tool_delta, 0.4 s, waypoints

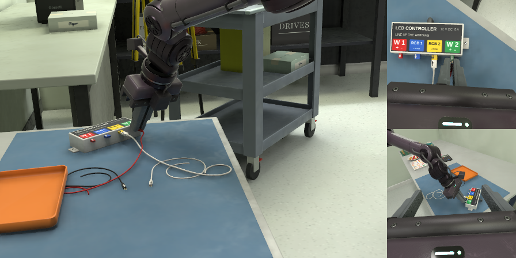R -8 103 1233, -39 26 -88, -91 4 41, 110. L -130 363 1055, -38 87 32, 77 10 63, 4. Camera 400, -1 34 94, 100 4 0

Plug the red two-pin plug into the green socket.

R500500499 L503500501490502494496
